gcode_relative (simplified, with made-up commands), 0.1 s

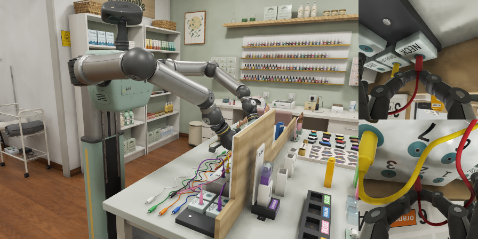R 660 39 943, 53 33 -79, -46 88 6, 1, tips 0 -9 144, 23 82 143, 0 9 146, -23 79 144. L 664 300 920, 46 -41 -79, 65 76 -2, 0, tips 0 9 144, 23 -82 144, 0 -9 147, -23 -85 142. Base. Camera 915 -890 1323, -51 83 -23, 85 52 1

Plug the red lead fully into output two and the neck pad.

T1 G91 G1 X-0.9 Y0.0 Z4.8 A0.0 B0.0 C0.0 S4.4
T1 M100 (thumb) 0.0 -6.6 1.5
T1 M100 (index) 0.0 5.5 -4.1
T1 M100 (middle) 0.0 8.7 2.1
T1 M100 (ring) 0.0 6.0 -4.0
T2 G91 G1 X0.3 Y1.0 Z3.7 A0.0 B0.0 C0.0 S0.0
T2 M100 (thumb) 0.0 9.6 2.5
T2 M100 (index) 0.0 -5.1 -3.6
T2 M100 (middle) 0.0 -13.5 4.0
T2 M100 (ring) 0.0 -4.0 -3.3
